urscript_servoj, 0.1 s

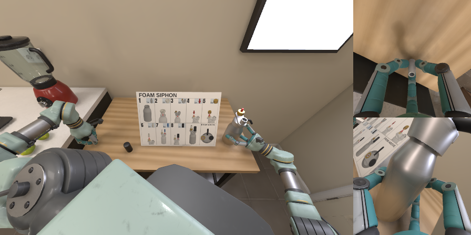R joints 37 16 -32 56 -76 74 154, 595 -8 895, 21 98 2, 98 -21 -2, 62, tips 0 -62 146, 16 22 142, -18 22 143. L joints 117 126 -121 105 -139 103 -132, 134 632 845, 0 0 -100, 11 -99 0, 16, tips 0 16 146, 14 -8 145, -13 -8 146. Torso joints 389. Base. Head 33 47. Camera 90 45 1424, 57 37 -73, 54 -84 0
servoj([0.6513, 0.2721, -0.5539, 0.9728, -1.3329, 1.2899, 2.6802]) # right
rq_move(143) # right
set_thumb([0.000, -0.062, 0.146]) # right
set_index([0.016, 0.022, 0.142]) # right
set_middle([-0.018, 0.022, 0.143]) # right
servoj([2.0370, 2.2025, -2.1110, 1.8380, -2.4337, 1.7994, -2.3026]) # left
rq_move(227) # left
set_thumb([0.000, 0.016, 0.146]) # left
set_index([0.014, -0.008, 0.145]) # left
set_middle([-0.013, -0.008, 0.146]) # left
set_torso([0.389])
set_base([0.000, 0.000, 0.0000])
set_head([0.5711, 0.8203])

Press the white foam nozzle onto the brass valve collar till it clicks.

servoj([0.6502, 0.2690, -0.5547, 0.9588, -1.3324, 1.2956, 2.6620]) # right
rq_move(170) # right
set_thumb([0.000, -0.033, 0.144]) # right
set_index([0.018, 0.004, 0.139]) # right
set_middle([-0.021, 0.004, 0.141]) # right
servoj([2.0259, 2.1984, -2.0934, 1.8459, -2.4303, 1.8113, -2.3025]) # left
rq_move(231) # left
set_thumb([0.000, 0.014, 0.146]) # left
set_index([0.011, -0.007, 0.145]) # left
set_middle([-0.011, -0.006, 0.145]) # left
set_base([0.000, 0.000, 0.0001])
